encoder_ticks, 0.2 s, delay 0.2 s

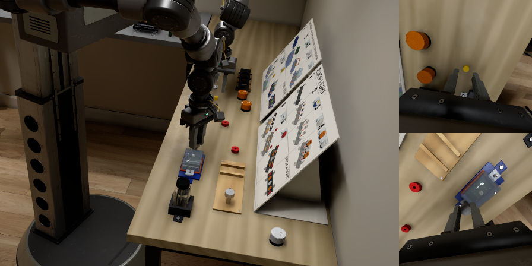R joints 98 -6 -134 95 -45 4 -156, 464 -31 54, 0 0 -100, -25 -97 0, 24. L joints 88 52 -123 125 -61 -21 -94, 364 343 47, 1 0 -100, -95 -31 -1, 32. Torso joints 835. Base. Camera 886 -1008 773, -33 77 -54, 89 44 9
3163,1983,526,3134,1534,2094,274,24,3048,2645,648,3474,1351,1811,980,32,835,0,0,2048

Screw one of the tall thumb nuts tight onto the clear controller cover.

3163,1982,526,3133,1534,2094,274,10,3048,2645,648,3474,1351,1811,980,32,835,0,0,2048
